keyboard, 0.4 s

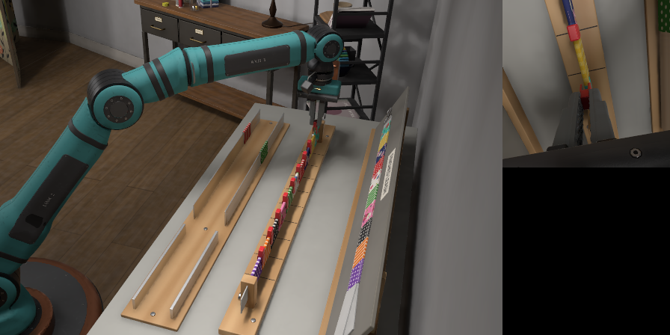R 199 682 1351, 0 100 0, -96 0 30, 9. Camera 799, 1 53 85, 100 -2 0

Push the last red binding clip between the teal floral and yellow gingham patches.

> f25 x3
